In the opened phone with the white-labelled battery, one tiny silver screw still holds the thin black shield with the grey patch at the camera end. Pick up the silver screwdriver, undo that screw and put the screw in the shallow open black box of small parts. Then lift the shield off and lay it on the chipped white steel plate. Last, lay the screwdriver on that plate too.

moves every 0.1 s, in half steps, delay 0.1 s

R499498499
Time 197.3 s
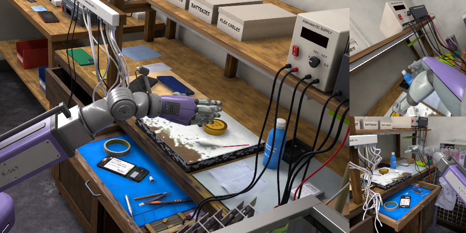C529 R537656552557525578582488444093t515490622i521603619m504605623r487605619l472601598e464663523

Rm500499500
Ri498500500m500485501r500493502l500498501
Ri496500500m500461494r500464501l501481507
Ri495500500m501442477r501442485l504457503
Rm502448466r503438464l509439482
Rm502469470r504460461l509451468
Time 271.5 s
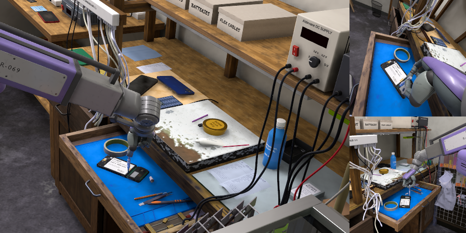C529 R491714567484598489500511599000t518539603i520556603m507533570r492529564l483531556e480652537

R500500500500444500500
R499500499500442500500
R497500500501444501500
R499500501499444501500
R499500501499444501500
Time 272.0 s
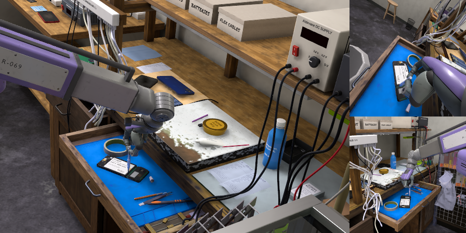C529 R491714567491598483453510588000t518539603i520556603m507533570r492529564l483531556e489653544

R497500500500442500500
R497500500500444500500
R497500500500444500500
R497500500499444501500
R496500499499444501500
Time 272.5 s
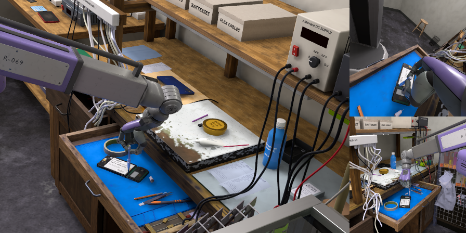C529 R491714567500598481417511555000t518539603i520556603m507533570r492529564l483531556e494653554

R497500497500444500500
R497500500500442500500
R497500500500444500500
R497500500499444501500
R497500497499444501500
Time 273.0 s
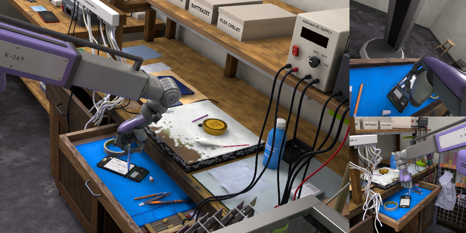C529 R491714567509598483401511510000t518539603i520556603m507533570r492529564l483531556e494653565

R497500497500444500500
R497498497500448500500
R499494499499466499500
R499488499499490499500
R499488499500518500500
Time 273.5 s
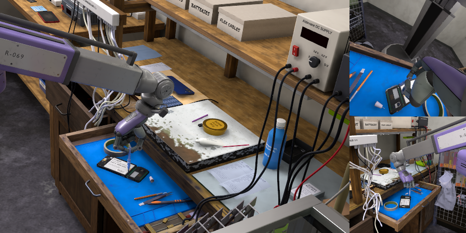C529 R491713567515598487405511471000t518539603i520556603m507533570r492529564l483531556e489653573

R500492500500544500500
R503496500500574500500
R503498500500596500500
R503498497500606500500
R503498497501608499500
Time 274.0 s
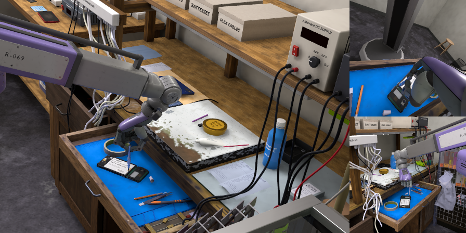C529 R491712567506598481404511525000t518539603i520556603m507533570r492529564l483531556e494652565

R503498497501610499500
R501498496501610499500
R501498496501610499500
R500498494501608499500
R499498496501610499500
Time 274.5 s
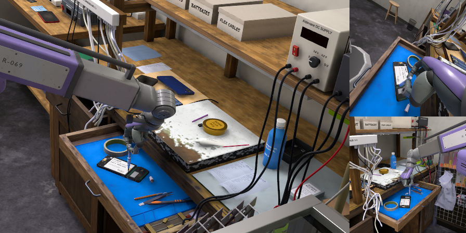C529 R491712567488598483464512593000t518539603i520556603m507533570r492529564l483531556e490651545

R499498496501610499500
R499498493501610499500
R499498493501610499500
R497498494500610497500
R496498496500604497500
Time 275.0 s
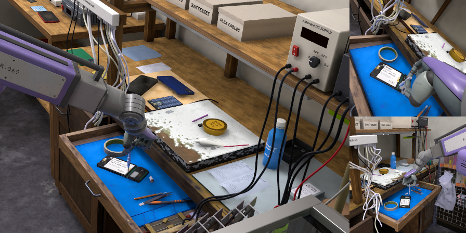C529 R491712566479598500555511583000t518539603i520556603m507533570r492529564l483531556e470650534

R496496496500586497500
R497496497500564497500
R499498499500538497500
hold
hold
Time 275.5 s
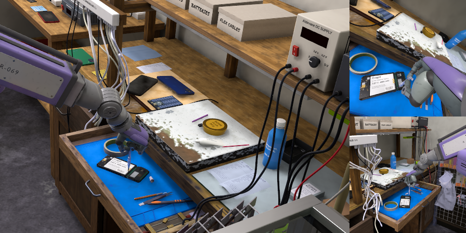C529 R491712566484598511591511539000t518539603i520556603m507533570r492529564l483531556e455649538

R499498499
hold
R499500499
R499504499501498499500
R500506497
R500506497
R499506499500496500500
